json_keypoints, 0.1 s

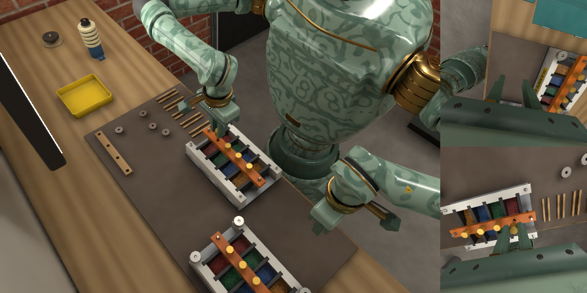R 403 -70 929, 0 1 -100, -2 -100 -1, 17. L 404 282 955, 0 0 -100, 100 0 0, 36. Base. Camera 737 325 1597, -37 -43 -82, -76 65 1
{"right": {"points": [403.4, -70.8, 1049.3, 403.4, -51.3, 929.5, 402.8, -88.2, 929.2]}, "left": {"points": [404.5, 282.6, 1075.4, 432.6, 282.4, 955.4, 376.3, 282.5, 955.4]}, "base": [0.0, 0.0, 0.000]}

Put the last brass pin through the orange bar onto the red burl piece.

{"right": {"points": [402.9, -71.7, 1046.8, 402.8, -54.6, 927.0, 402.4, -86.6, 926.7]}, "left": {"points": [404.4, 282.7, 1075.3, 432.5, 282.5, 955.3, 376.2, 282.6, 955.3]}, "base": [-0.1, 0.0, 0.000]}
